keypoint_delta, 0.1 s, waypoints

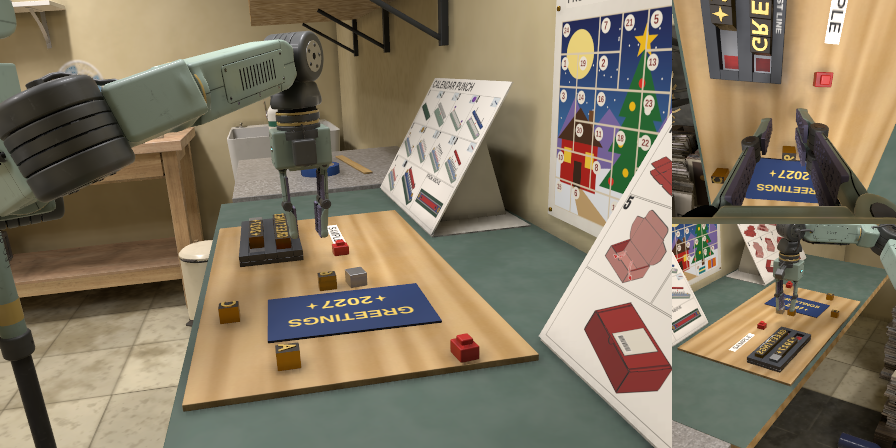R -61 234 806, 0 100 1, 98 0 22, 30. Camera 1177, -2 28 96, 100 7 0

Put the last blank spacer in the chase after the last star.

R534501459505500498496500499
